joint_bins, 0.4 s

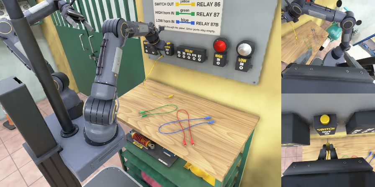R joints -37 52 -27 63 -10 46 23, 676 -34 307, 50 0 -86, 0 -100 1, 11. L joints -40 -16 -32 91 26 95 135, 296 175 566, 3 -82 -58, -85 -32 42, 110. Torso joints 562. Base. Camera -221 -779 783, 56 63 -54, 68 -72 -13

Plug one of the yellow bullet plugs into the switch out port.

130 129 130 123 129 133 126 0 128 128 128 128 128 128 128 255 128 128 128 128
